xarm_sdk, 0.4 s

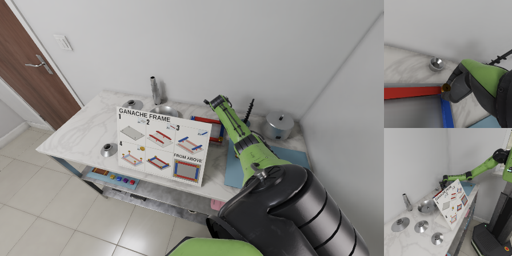R 501 -597 41, 0 0 -100, 9 -100 0, 12, tips 16 29 125, 15 67 125, 7 45 70, -10 42 62. Base. Head -38 48. Camera 112 -49 690, 53 -41 -74, -62 -79 0
arm.set_servo_cartesian([501.0, -597.0, 40.6, -179.9, 0.0, 5.2])
arm.set_gripper_position(103)
arm.move_thumb(16.5, 29.2, 124.7)
arm.move_index(15.0, 66.9, 125.0)
arm.move_middle(6.8, 44.8, 69.5)
arm.move_ring(-9.9, 42.3, 62.0)
base.move(0.0, 0.0, 0.0)
head.move(-38.0, 48.1)

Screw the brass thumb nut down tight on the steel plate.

arm.set_servo_cartesian([501.7, -597.0, 40.8, -179.9, 0.0, 5.1])
arm.set_gripper_position(137)
arm.move_thumb(3.2, 27.9, 124.7)
arm.move_index(27.6, 68.6, 125.0)
arm.move_middle(6.8, 44.8, 69.6)
arm.move_ring(-9.9, 42.2, 61.2)
